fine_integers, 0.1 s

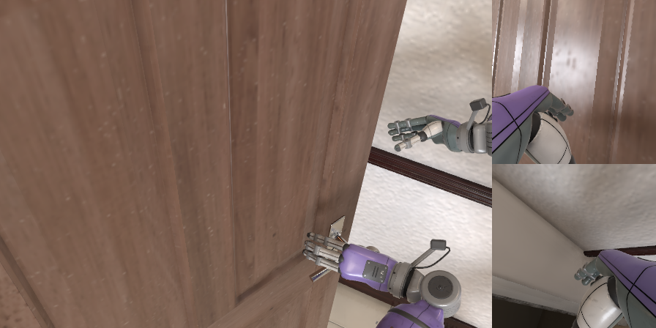R 493 -241 1202, 82 46 -33, 31 -85 -42, 96, tips 15 -12 123, 21 106 124, 4 106 125, -13 107 122. L 517 39 1142, 67 -46 -58, -74 -49 -46, 96, tips 15 12 123, 21 -106 124, 4 -106 125, -13 -107 122. Camera 391 668 2104, 30 -58 -76, -89 -46 0
49342,-24052,120183,-21994,-544,-13702,9600,1492,-1201,12307,2112,10563,12425,393,10632,12533,-1256,10666,12163,51700,3931,114204,-23046,15780,-14312,9600,1504,1200,12308,2111,-10566,12424,399,-10620,12530,-1255,-10689,12154

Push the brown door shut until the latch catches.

49331,-24027,120226,-21984,-553,-13708,9600,1492,-1200,12307,2112,10562,12425,393,10631,12533,-1256,10666,12164,53844,2093,113008,-22323,16883,-13016,9600,1502,1196,12309,2112,-10563,12425,399,-10616,12531,-1257,-10692,12153
